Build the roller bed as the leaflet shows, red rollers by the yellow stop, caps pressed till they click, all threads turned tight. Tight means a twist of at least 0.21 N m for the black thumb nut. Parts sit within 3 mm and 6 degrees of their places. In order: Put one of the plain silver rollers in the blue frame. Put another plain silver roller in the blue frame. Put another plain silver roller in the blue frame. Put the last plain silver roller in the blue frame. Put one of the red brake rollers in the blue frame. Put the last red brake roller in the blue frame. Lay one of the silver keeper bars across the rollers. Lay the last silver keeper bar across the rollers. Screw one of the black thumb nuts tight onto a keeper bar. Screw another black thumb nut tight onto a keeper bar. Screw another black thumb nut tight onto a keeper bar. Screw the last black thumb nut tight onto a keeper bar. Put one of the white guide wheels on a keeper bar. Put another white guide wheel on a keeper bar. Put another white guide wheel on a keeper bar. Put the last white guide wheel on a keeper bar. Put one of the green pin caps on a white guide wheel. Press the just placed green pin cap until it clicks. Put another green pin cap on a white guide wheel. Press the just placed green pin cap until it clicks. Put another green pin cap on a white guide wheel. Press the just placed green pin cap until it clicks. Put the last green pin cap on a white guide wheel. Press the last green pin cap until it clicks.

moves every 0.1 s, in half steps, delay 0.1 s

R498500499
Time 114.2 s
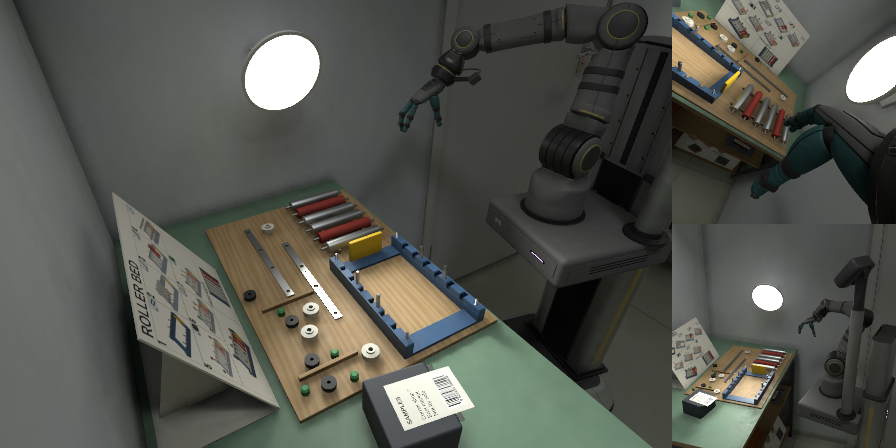C533 R548598509500600500404500473081t513490603i518589604m503590605e644541491

B502500506
B506499521
R497500501 B512498539
B517497553
B519497559
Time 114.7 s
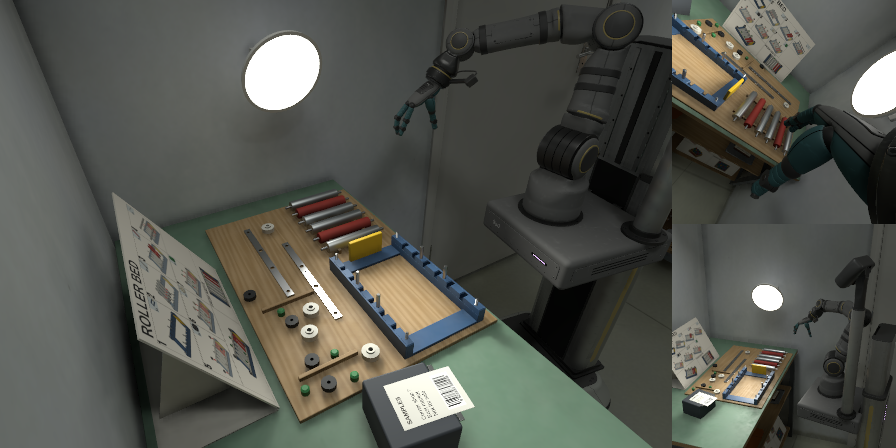C533 R542598502500600500406500466081t513490603i518589604m503590605e641541490

B517497556
B513498543
B507498524
hold
hold
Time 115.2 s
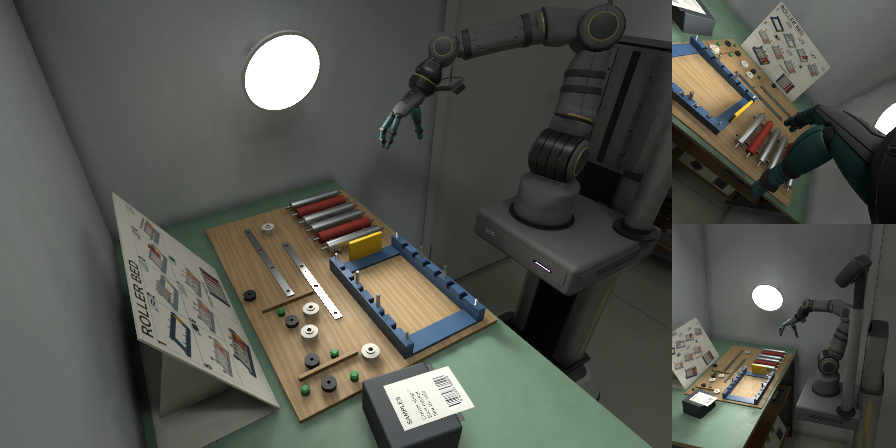C533 R533598487500600500412500452081t513490603i518589604m503590605e631541489

hold
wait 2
Rm500498500
Ri498500500m500483498
Ri496500500m500460486
Ri496500500m501453466
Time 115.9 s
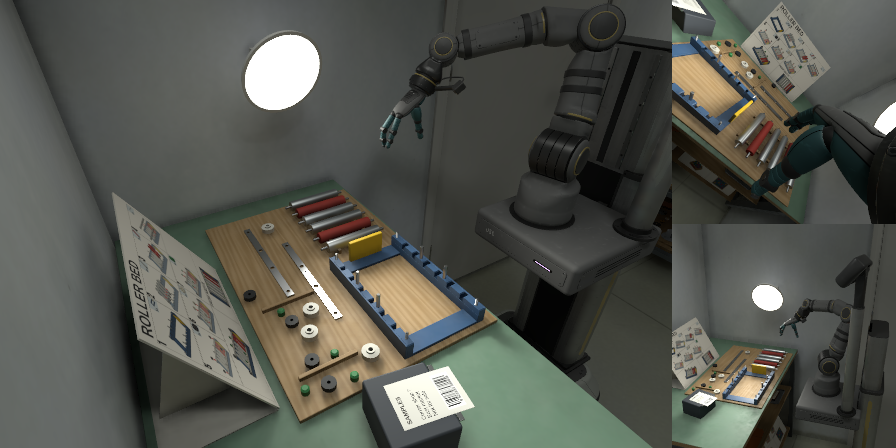C533 R533598487500600500412500453081t513490603i518589604m503588605e631541489

Ri497500500m502467462
Rm502486472
hold
hold
R495508482500508500500t500501500i500499500
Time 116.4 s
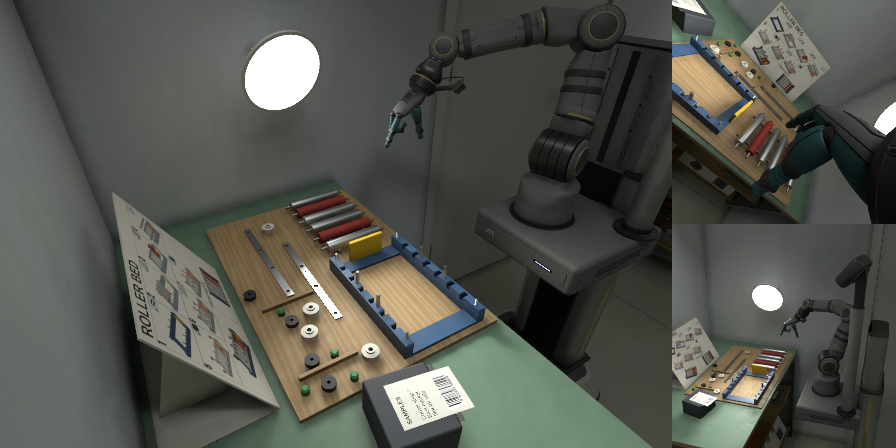C533 R533598487500600500412500453061t513490603i513589604m505537564e631541489

R491516463500516500500t500506501i500494501
R485528438501528498500t500509501i500491501
R482536421501538498500t500508501i500492501
R478540417501544498500t500506500i500493500
R474542419500546500500i500498500
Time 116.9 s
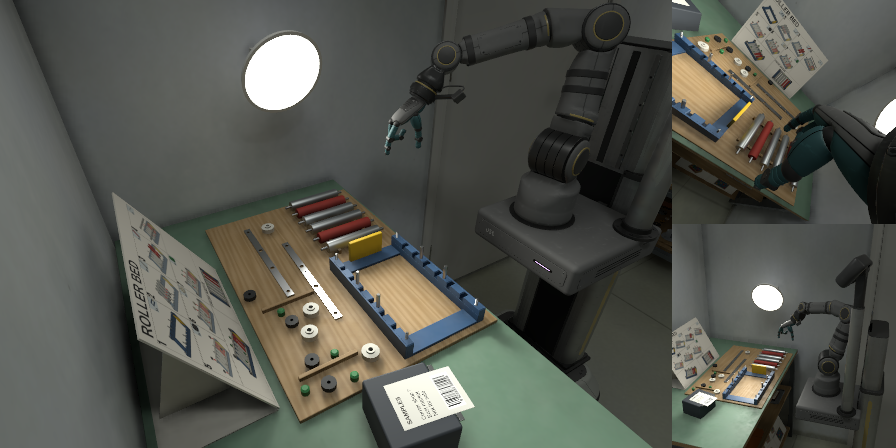C533 R531601479500600500407501464048t513498604i513580605m506536563e631540485

R472540429500548500500t500508501i500491501m500500499
R467540441500548500500t500502500i500499500
R464538453500548500500
R459538464500548500500t500500499i500500499
R451538480497548501500t500506500i500493500
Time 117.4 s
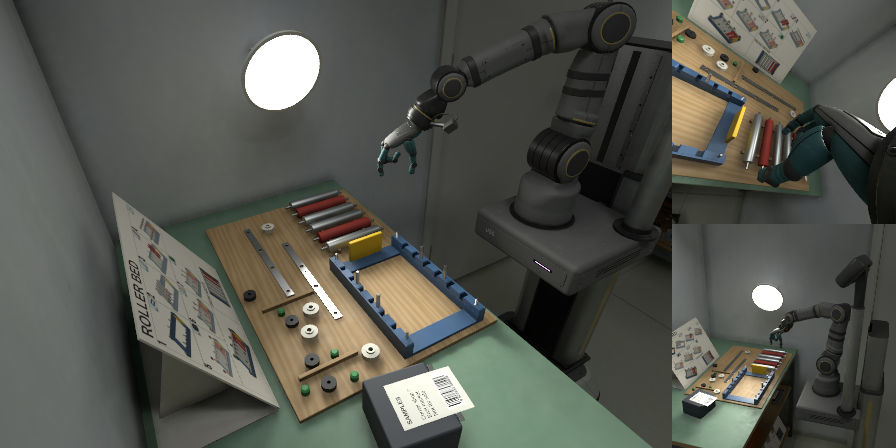C533 R526609466501600501400501496039t513503605i513575605m506536562e625537474

R441540495497550501500t500511500i500487500
R428538520497550501500t500512500i500494500
R418538542500550500500i500495500
R411534571500550500500t500502500i500497500
R407530592500550500500t500502500
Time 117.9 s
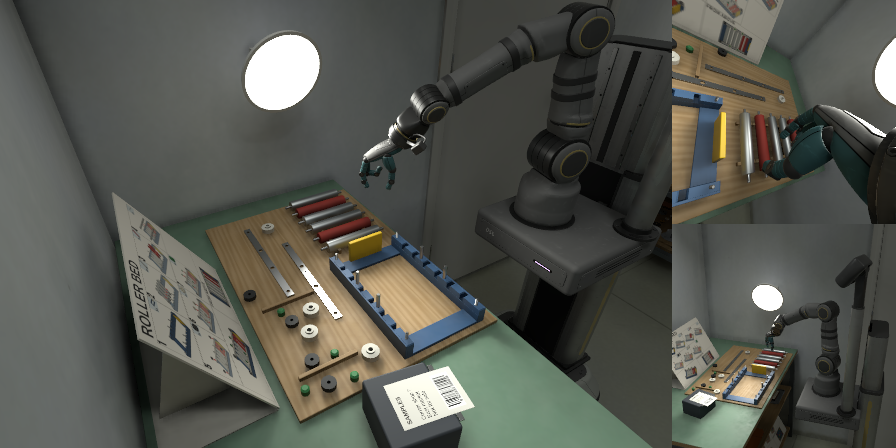C533 R514617466502600499404502529023t513515604i513565605m506536562e610537468

R408526609500548500500t500505499i500493499
R408522617500546500500t500501500i499500500
R410520621502544501500
R409520622502542501500
R409522622502542501500i500501500
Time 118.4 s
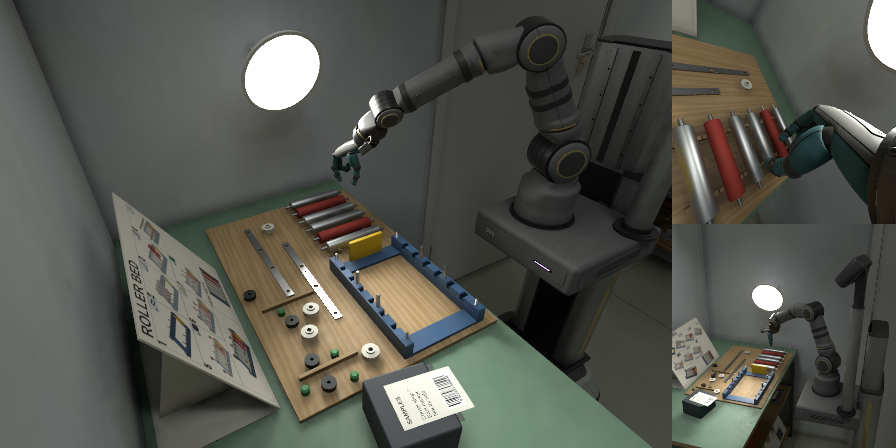C533 R496622485503600498419503558019t513517604i513561605m506536562e589543466

R410526621500542500500
R417540613500546500500
R425558601500546500500
R441584581502538501500
R458602558502528501500
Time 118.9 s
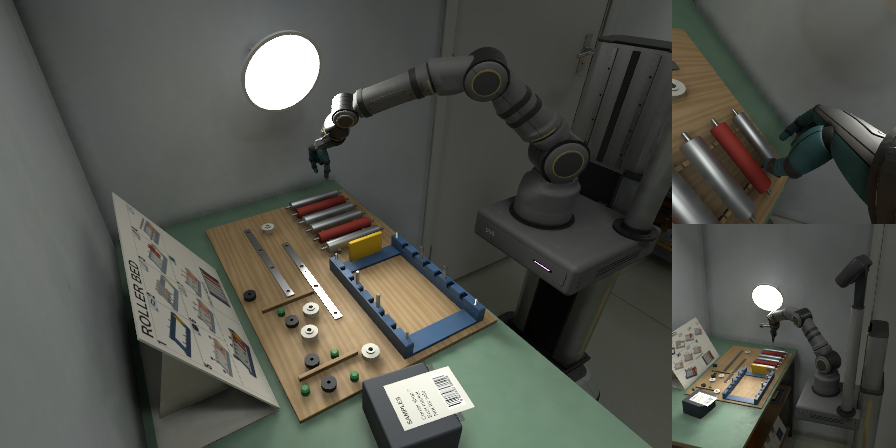C533 R479629508503600497440504580020t513517604i513562605m506536562e569559471

R476600534502518501500
R487584516501512503500
R496554507
hold
hold
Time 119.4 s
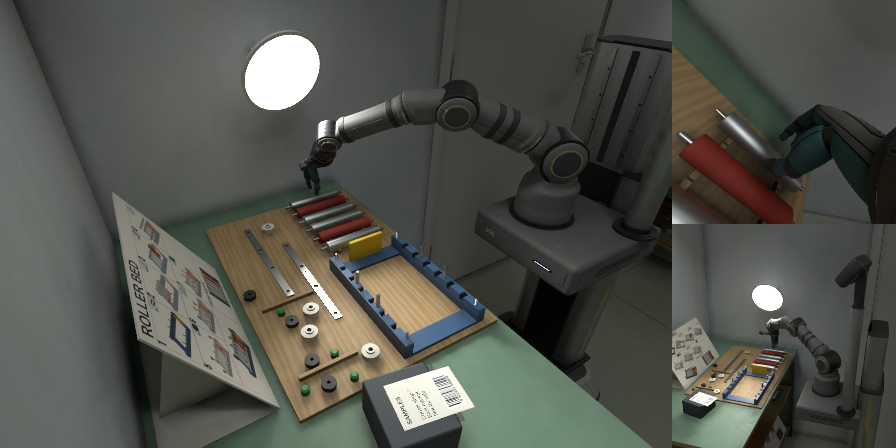C533 R473647516502600497452504588020t513517604i513562605m506536562e559574474

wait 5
R499498497
hold
hold
R495510508
R490520515
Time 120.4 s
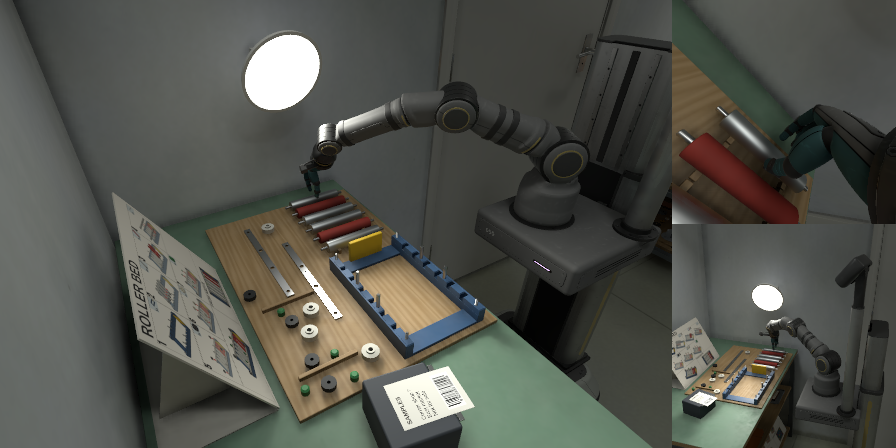C533 R473648516502600497452503588020t513517604i513562605m506536562e559575474

R490520515
R495512508
R503502495
R510498485
R514498475
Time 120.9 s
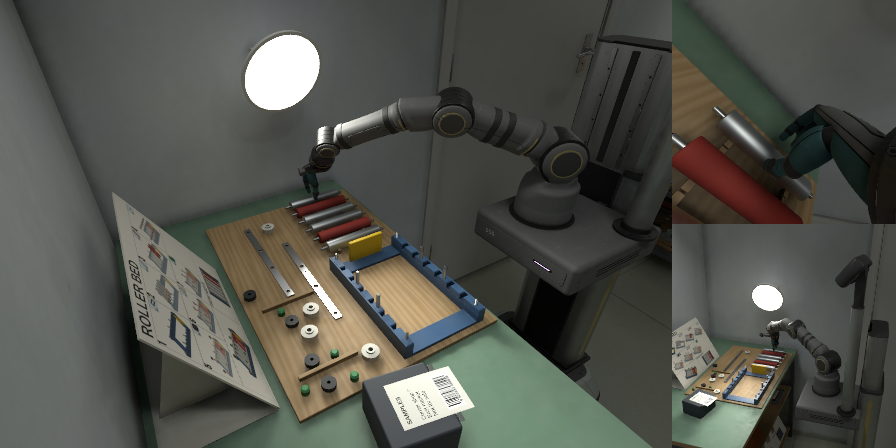C533 R472650517502600497452504588021t513516604i513562605m506536562e557578475

R515500474
R511500479
R507500490
R498500503
R492500516
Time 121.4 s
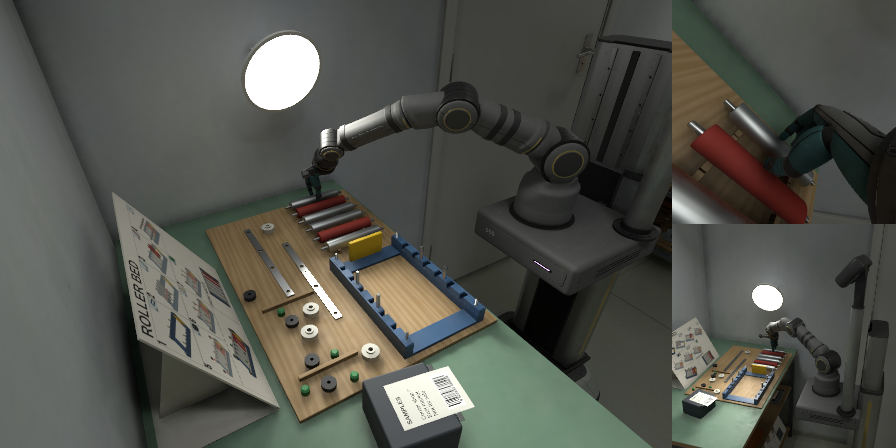C533 R474650514501600497452503588019t513518604i512563605m506536562e559574472

R488500523i500499500
R485500526
R490500520
hold
R502498497
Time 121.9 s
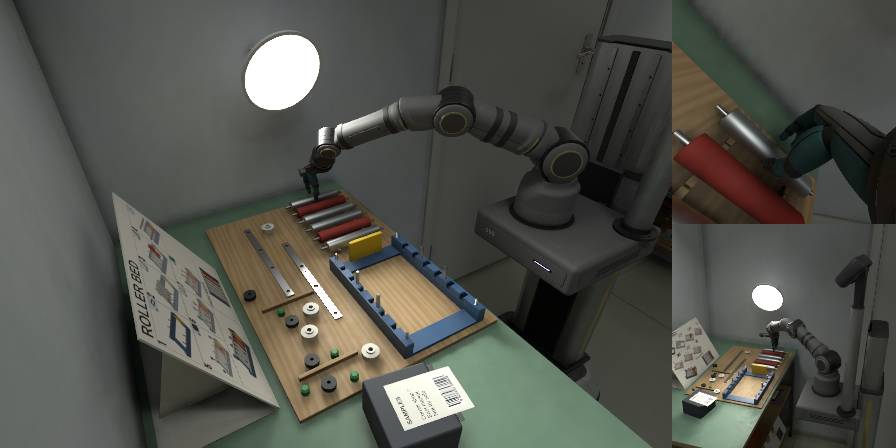C533 R472650517502600497452503588020t513517604i513562605m506536562e558577475

R508498484
R514498475
R515500474
R511500479
R507498490
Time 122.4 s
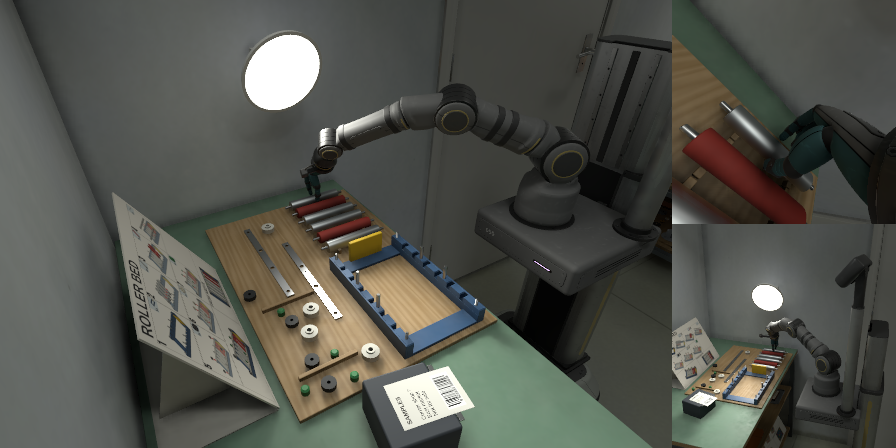C533 R474650515501600497452503588021t513516605i513562605m506536562e558575473

R498500503
R491500513t499498500
R491508513
R493516510t499502500i500497500
R497520505t500505500i500495500
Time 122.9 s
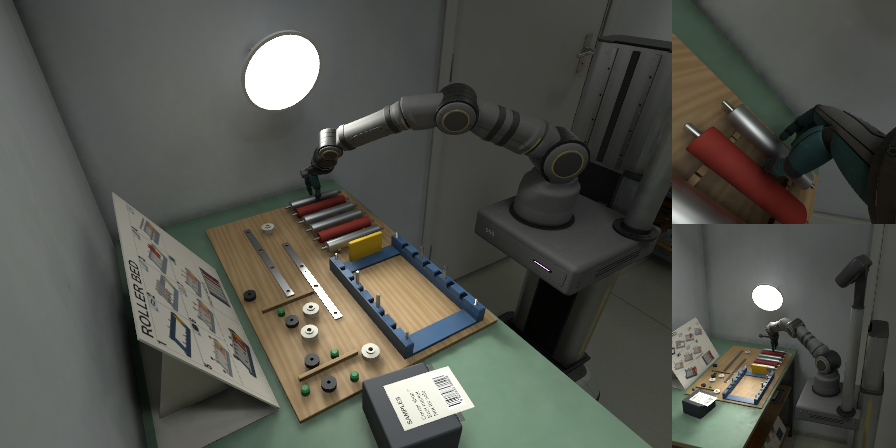C533 R473650515502600497452503588020t513516604i512562605m506536562e558576473

R499522502i500495500
Rt500504500i500495500
hold
R500504500t501512497i502489497m500500498
Rt502520494i503481494m500500497
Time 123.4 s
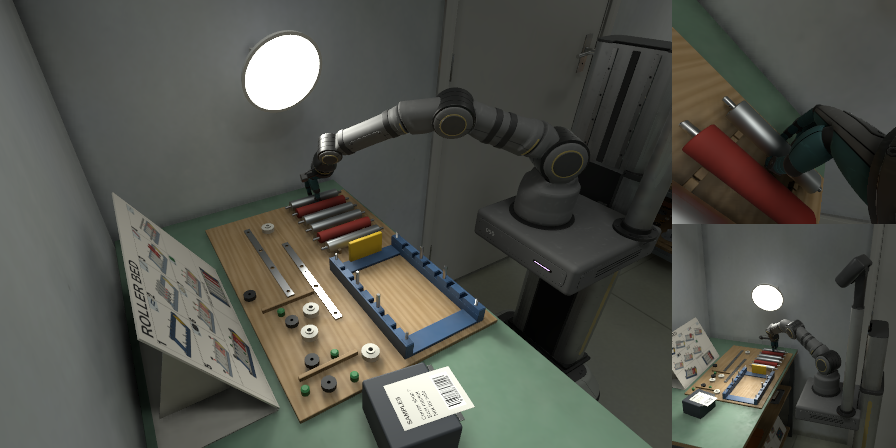C533 R473654515502600497452503588015t512519605i512559606m506536562e557578473

Rt502522493i503479493
Rt502522493i503479493m500500497
R500498500m500500497
R500492500
R500490500m500500497
hold
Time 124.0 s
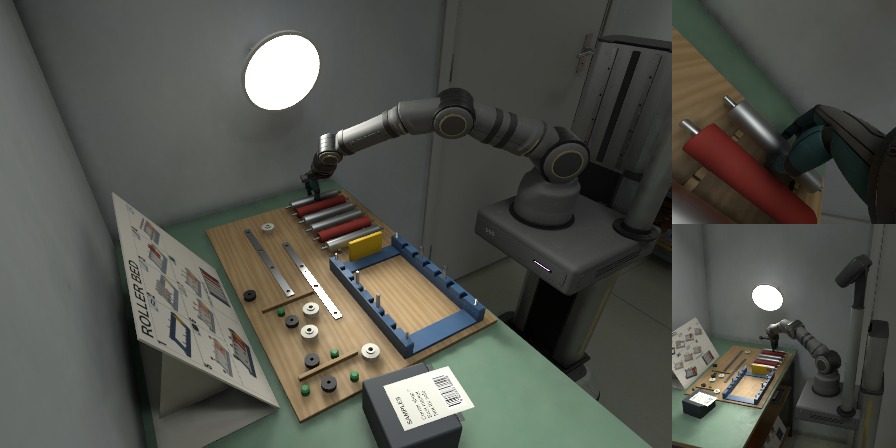C533 R473654515502600497452503588013t513521604i513557605m506536557e557578473

hold
Rm500501498
hold
hold
R501472498
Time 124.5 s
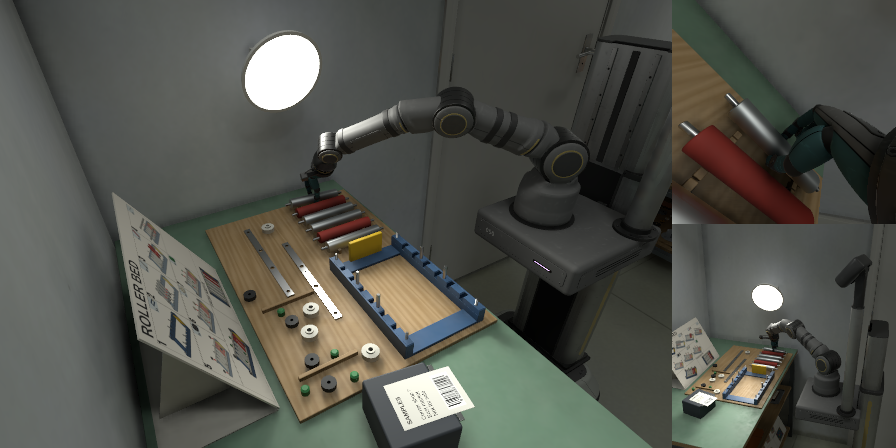C533 R473653516502600497452503588014t513521604i513557605m506537553e558577473

R503446492
R514418471
R529408445
R546424413e549414453
R560448389
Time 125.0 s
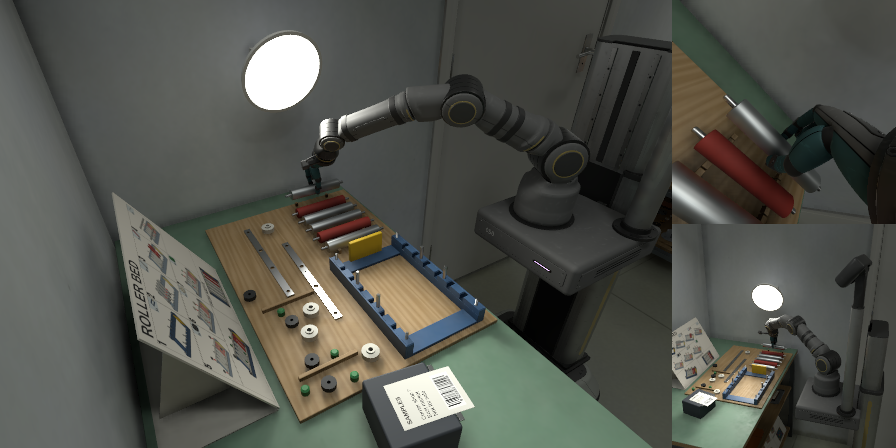C533 R476641511501600497452503588014t513521604i513557605m506537553e561570471

R568472373499500497500
R572484366
R574490364
R574492364
R574492364
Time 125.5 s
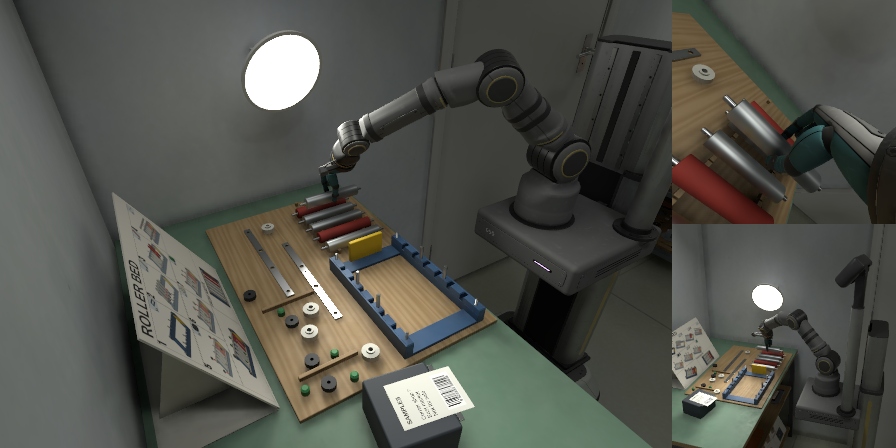C533 R489636486502600497452503588014t513521604i513557605m506537553e572556458

R574492364
R575492365
R574492364498500499500
R574492364
R572490366
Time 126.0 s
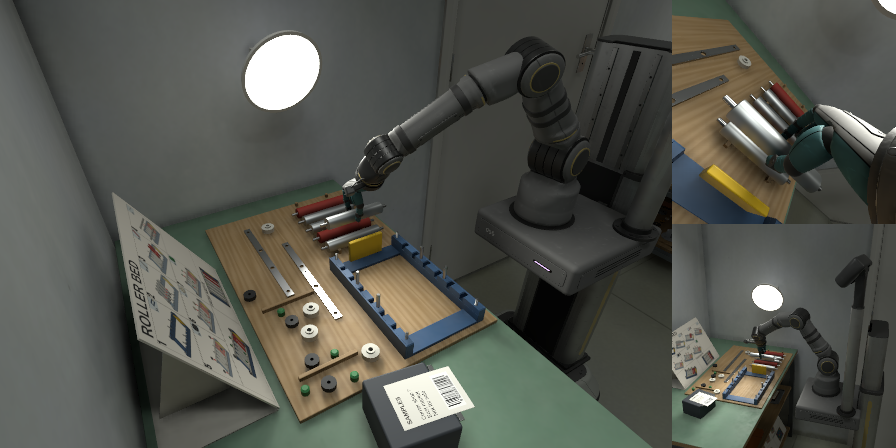C533 R503634459502600497452504588013t513521604i513557605m506537553e584549449

R572490366
R572490366
R574490364
R572492366
R572492366
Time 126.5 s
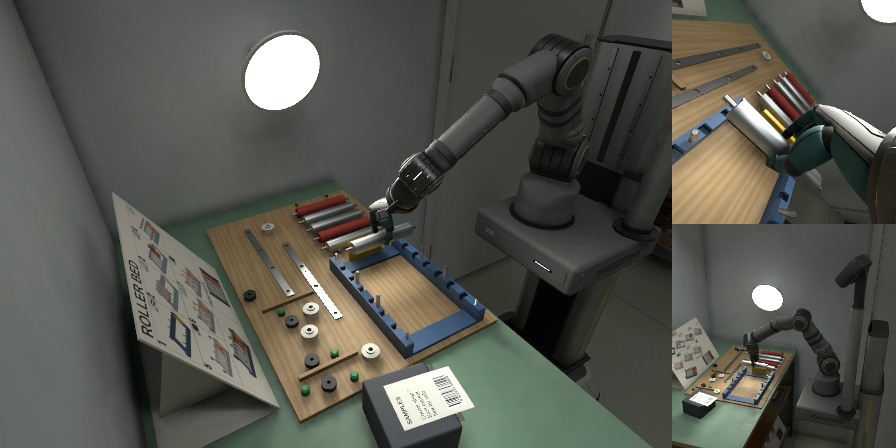C533 R518633432502600496452504588013t513521604i513557605m506537553e593546443

R571492368498500499500
R572496366e511518462
R569506371
R561536387
R549566410
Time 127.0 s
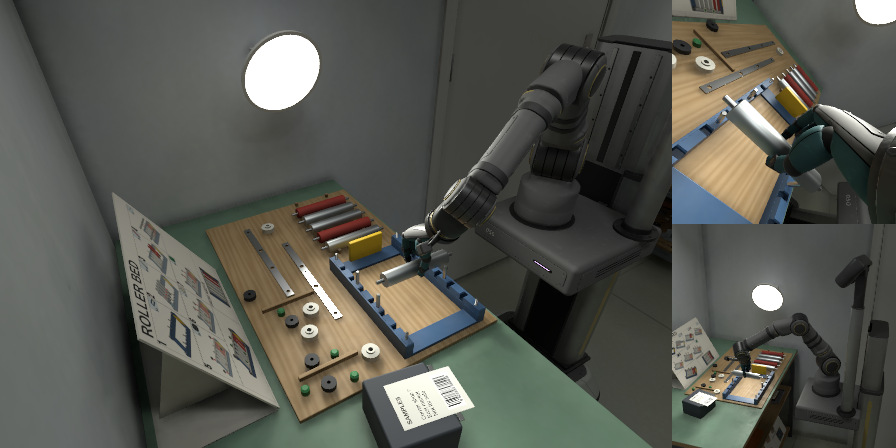C533 R532632405502600496452505588013t513521604i513557605m506537553e596549436

R531582444
R517576470498500499500
R505552492
hold
hold
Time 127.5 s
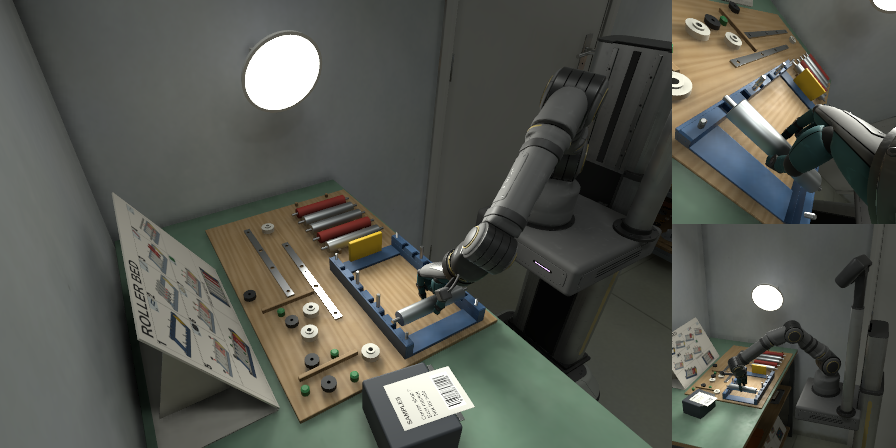C533 R537646396502600496452505588013t513521604i513557605m506537553e595556427

hold
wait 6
R501500503
R501504503501500498500
R502510504
R502512501
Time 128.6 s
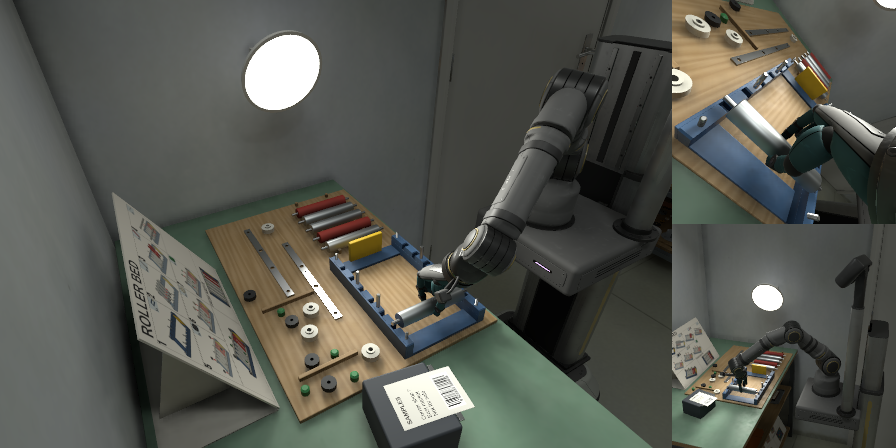C533 R537647396502600495452505588013t513521604i513557605m506537553e595557427

R502514501
R500514500
R499514502
R499514502
R499512502
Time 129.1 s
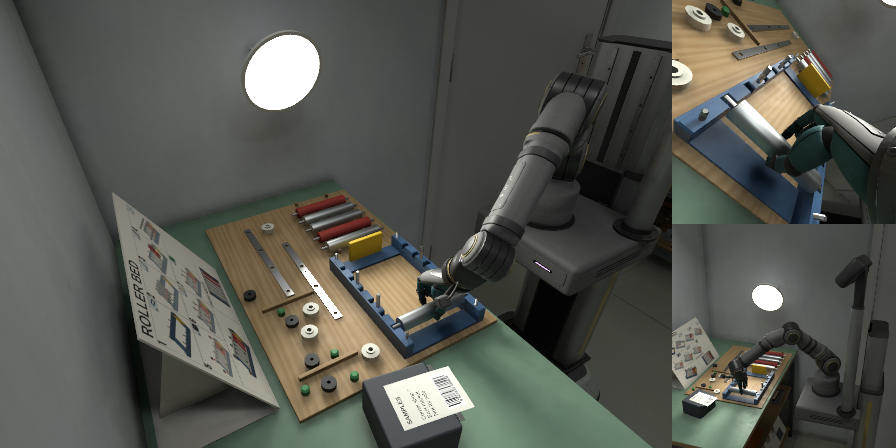C533 R538649396503600496452505588013t513521604i513557605m506537553e594558426

R499508502
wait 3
Rt502514496i502486496
Rt500503499i500497499
Rt500499500i500501500
Rt500499500i500501500
Rt500499500i500502500
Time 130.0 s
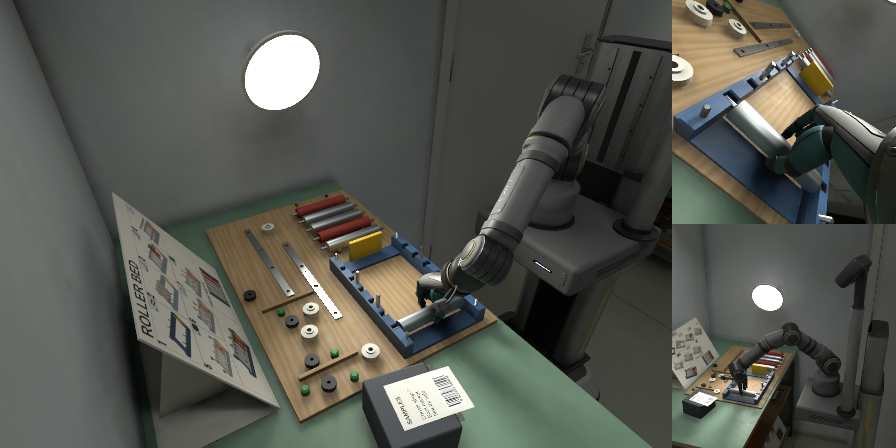C533 R537652396503600496452505588016t513519604i513559605m506537553e594559425

R499496502t500498500i500502500
R499478502t500497500i500503500
R497454505i500502500
R492424516i500501500m500499504
R482410536m500499506
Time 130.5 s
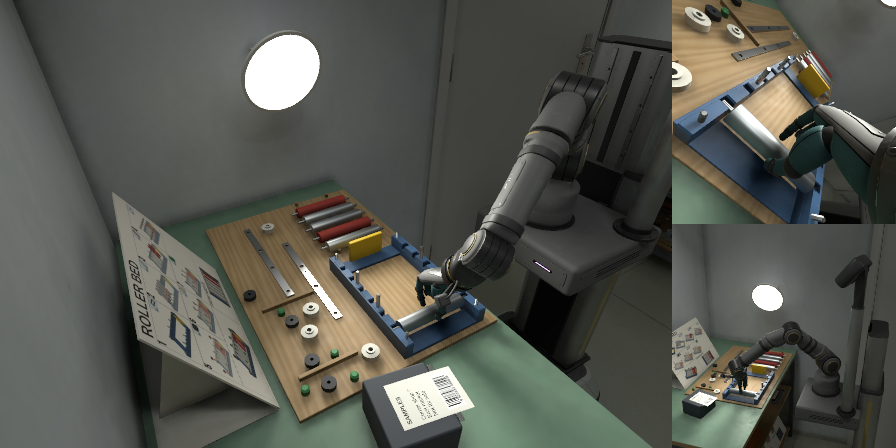C533 R537648396503600496452505588021t513516604i513562605m506537553e594558426

R466420564m500499506
R451444590m499500505
R440470611
R436486621m500501502
R435496622
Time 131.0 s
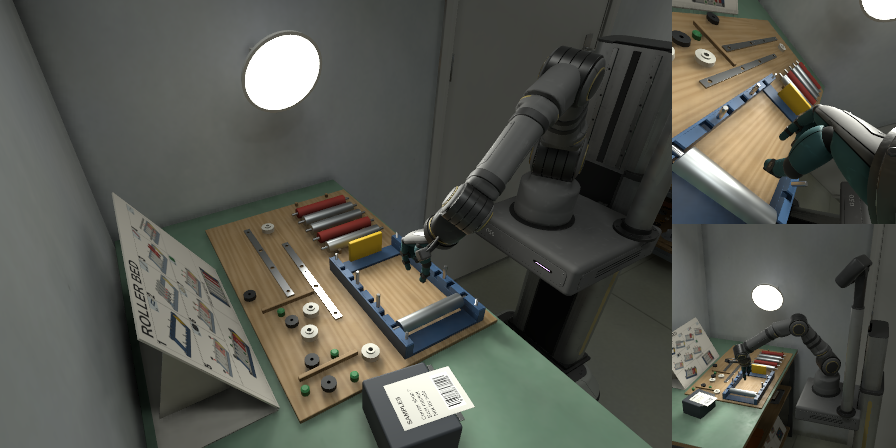C533 R529635411503600496452505588021t513516604i513562605m505536561e595550435

R435500622502500501500
R435502622
R434502624
R436502625
R434502624
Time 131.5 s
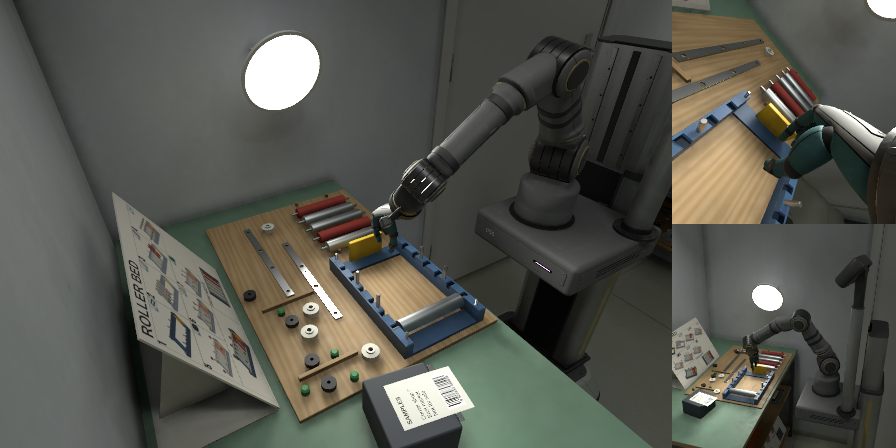C533 R517635435503600496452505588021t513516604i513562605m506537562e592547443

R437504624
R436508621
R443528611501500503500
R451548594
R468562565
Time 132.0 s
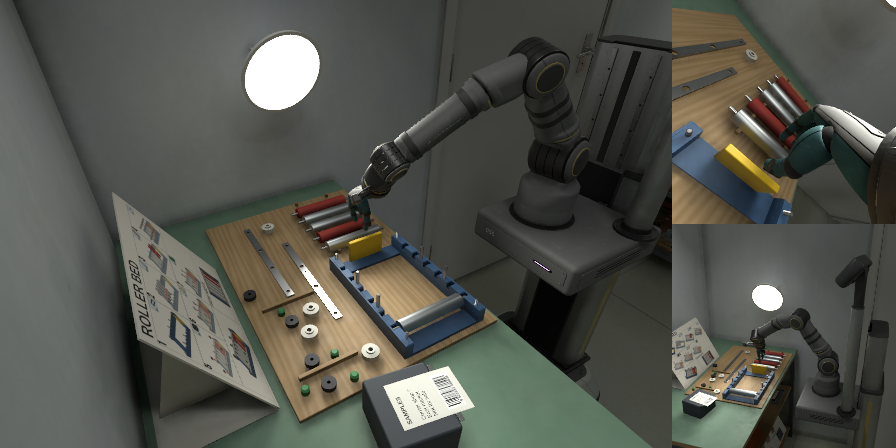C533 R505637457503600496452505588021t513516604i513562605m506537562e586549448

R481560537502500501500
R491544513
R497524505
hold
hold
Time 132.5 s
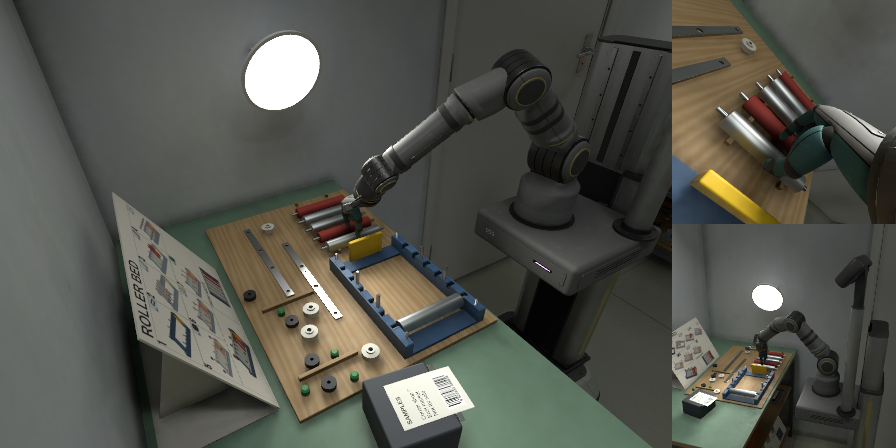C533 R501647465502600497452504588021t513516604i513562605m506537562e579554447

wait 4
R499500497
hold
hold
R500514500
R502528501t500503500i500497500
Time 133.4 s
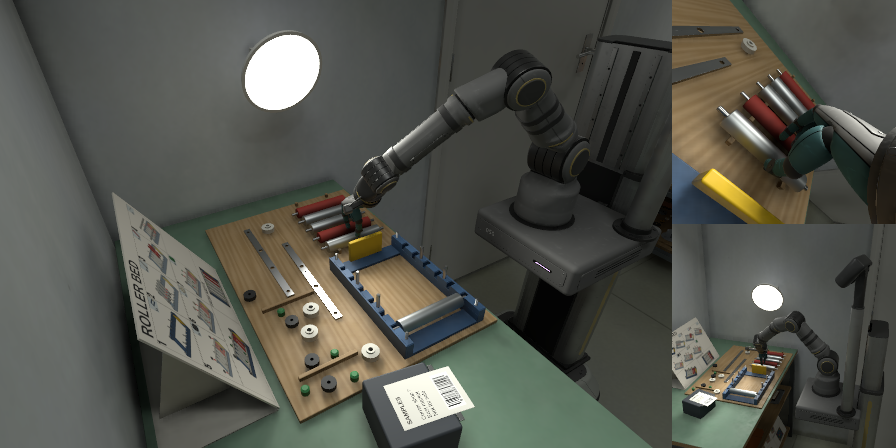C533 R501647465502600497452504588021t513516604i513562605m506537562e579554447

R501538503t500505500i500495500
R499538502i500495500
R499528502t500504500i500494500
R500516500t500501500i500499500
Rt501507499i501491498
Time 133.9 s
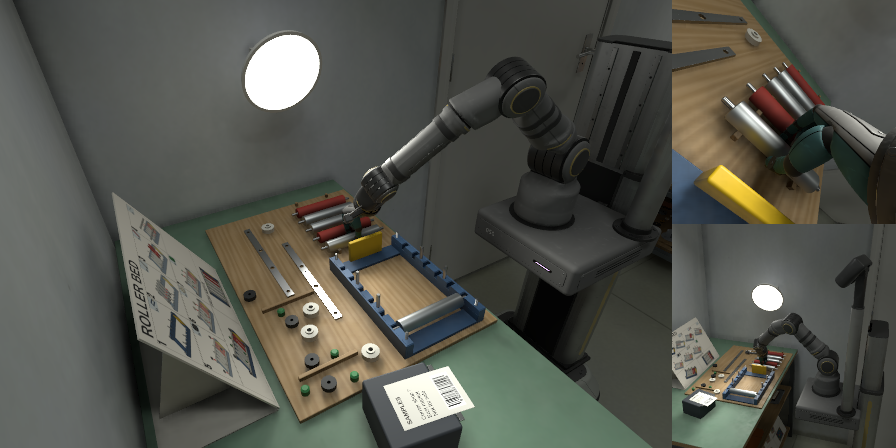C533 R501654465502600497452503588016t513519605i513559606m506537562e576557445

Rt501516496i502484495m500500497
Rt502522493i503478492
hold
R500486500t502522493i504478492m500500497
R500462500t502521493
R503430492498502499500m500500497e527464525
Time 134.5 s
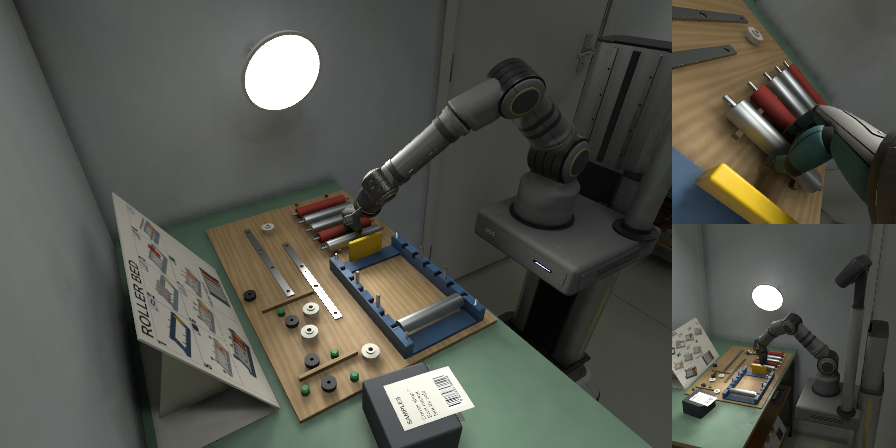C533 R501654465502600497452504588013t513521604i512557605m506537559e576557445

R510400480496502500500
R523394458492500497500m500500498
R539410428485500493500
R552438401482500488500m500500498
R560464384480500487500
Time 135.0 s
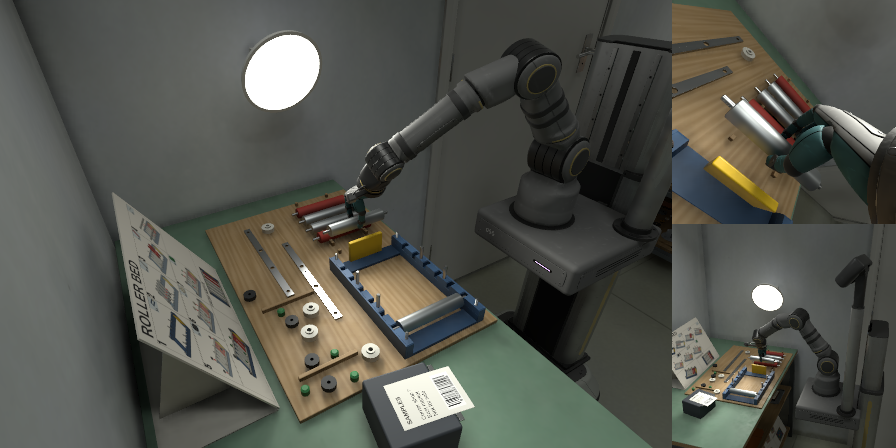C533 R503639461503600495452506588013t513521604i514557605m506537555e584549450

R564480375480500487500
R566488371480500487500m500501499
R567490370480500487500
R567492370480500487500
R569494371477500488500
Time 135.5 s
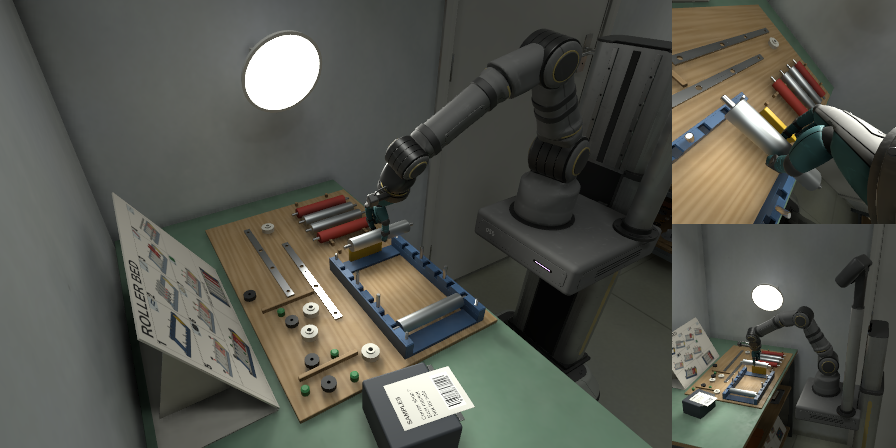C533 R515633437510598481454521586013t513521604i514557605m506538553e591545449

R568502373477500488500
R560522384477500488500
R550556404479498489500
R533578434483498489500
R521582464487500491500
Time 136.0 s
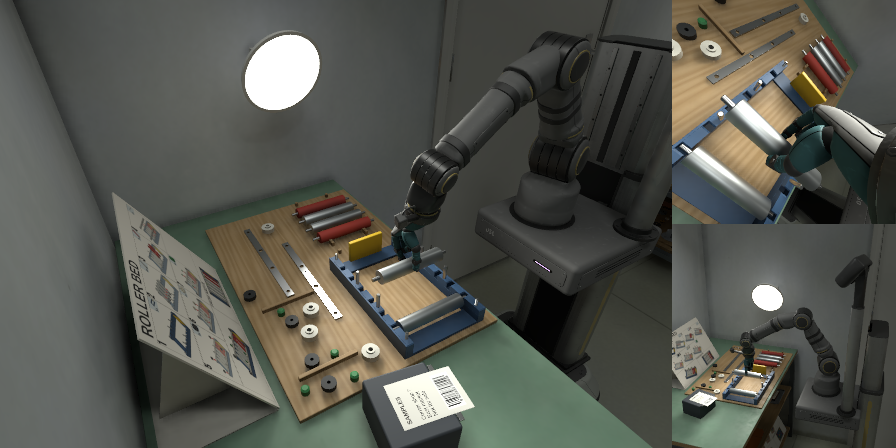C533 R530635410519592466456539581014t513521604i514557605m506538553e593546445

R510564485
R502536497
hold
hold
hold
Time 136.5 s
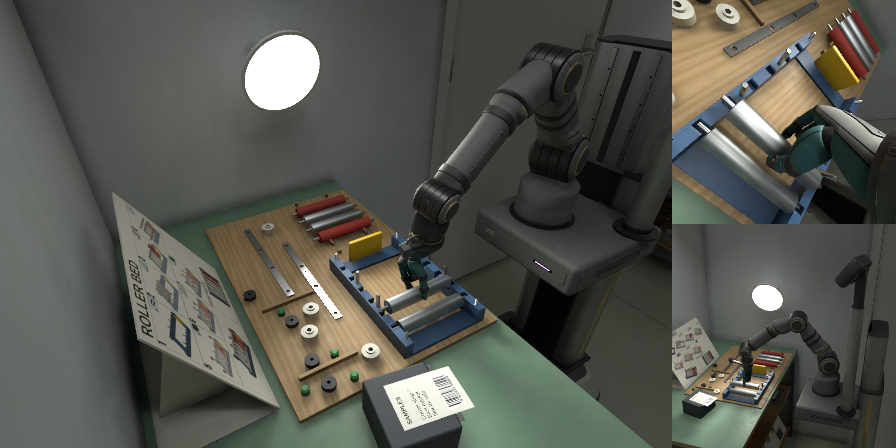C533 R532646405522589461457545579014t513521604i514557605m506538553e589549442

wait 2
R499500502t503521493
R502504501498502499500
R502508501
R502512501498504499500
R502514501
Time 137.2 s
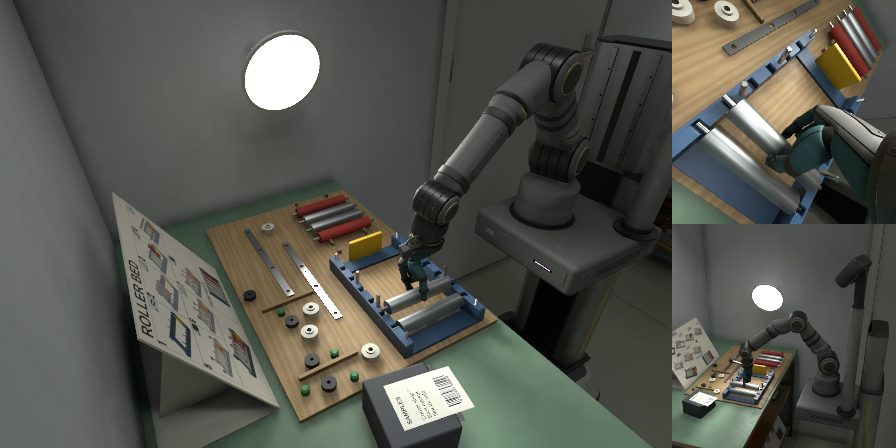C533 R533647405522589460458546579014t513521604i514557605m506538553e589549441

R501514503500502500500
R499514502
R499514502
R500514500
R500512500
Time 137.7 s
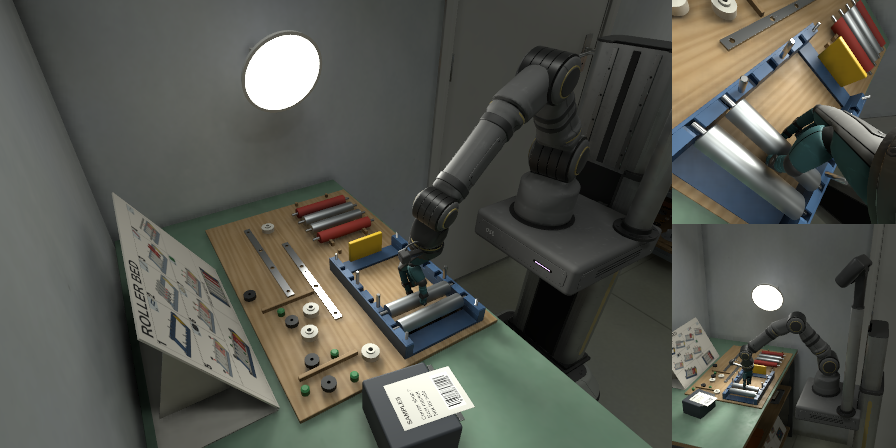C533 R533651405522589460459546579014t513521604i514557605m506538553e588550441

hold
hold
R499500502
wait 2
Rt502514496i501485496
Rt500503499i500497499
Rt500499500i500501500
R500502500t500499500i501502500
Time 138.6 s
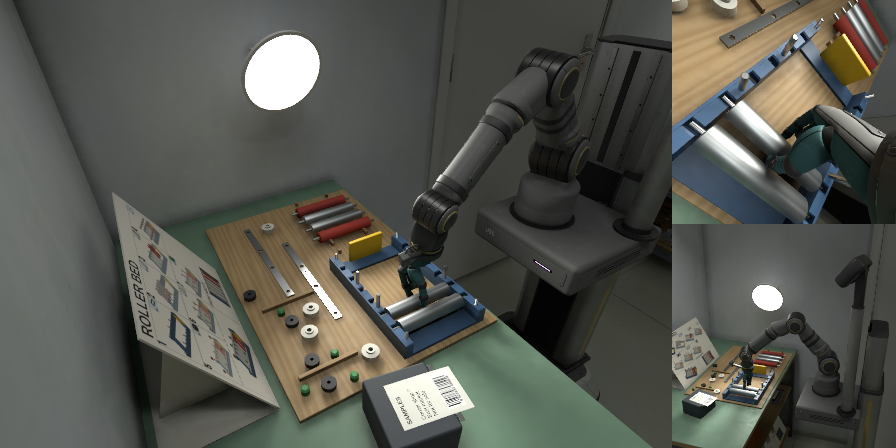C533 R533652405522589460459546579015t513520604i513558605m506538553e588551440

Rt500499500i500502500
R499498502t500498500i500502500
R495482508t500497500i500502500
R491460518
R483440530t500498500m500500501
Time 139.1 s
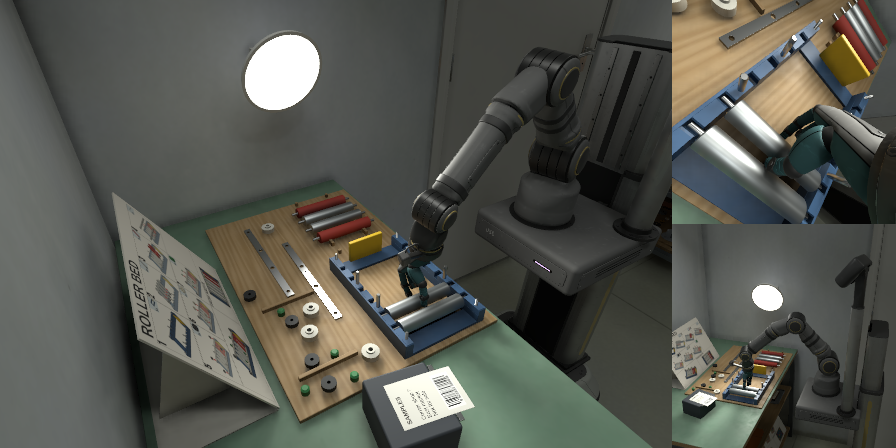C533 R533652405522589460459546579019t513518604i513561605m506538553e588551440

R477428542502500501500m500499504
R464438567508500503500i499501500m500498506
R450452592515500507500m500499506
R440470611518500509500m500500505
R433478621518498509500
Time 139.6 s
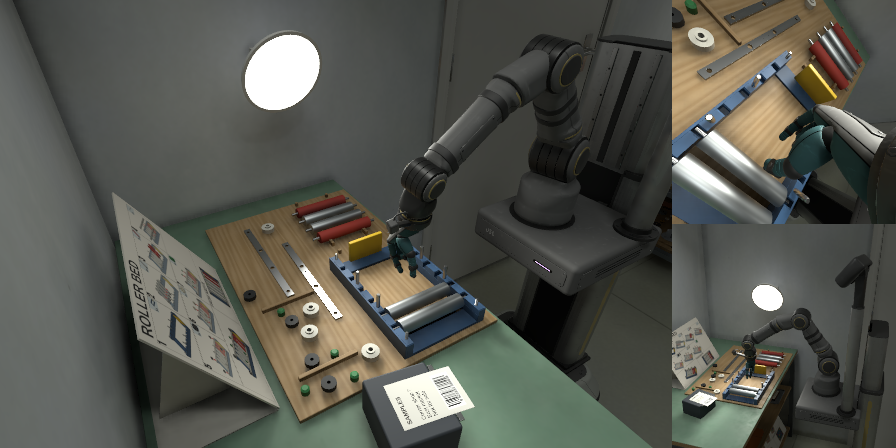C533 R526639417519591464458541581021t513516604i513562605m506536559e590547446

R434484624516498508500
R433484626516498508500m500500501
R434486624516500508500
R433484626518500509500
R434484624518500509500
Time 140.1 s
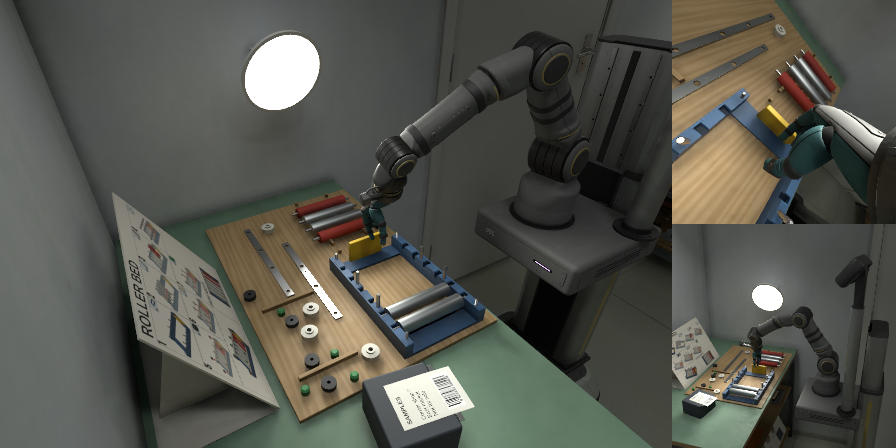C533 R514636440515595473455531584021t513516604i513562605m506537562e588546450

R434486624517498511500
R434486624515498510500t500501500
R434486624515498510500
R434492624517500511500
R437504619518500509500
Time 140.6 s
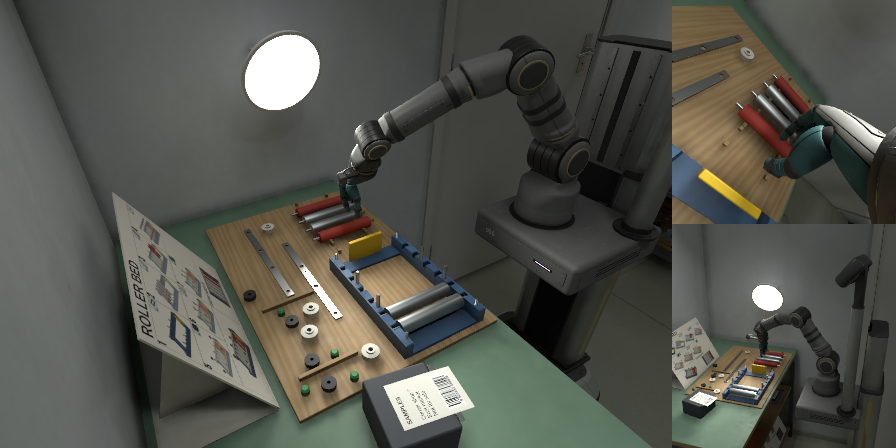C533 R499633467509598485453517587020t513517604i513562605m506537562e582549454

R447536601517500511500
R459566578515498510500e451544506
R473580549512498508500e459542497
R486574525508498505500e467536493
R495550508505500503500
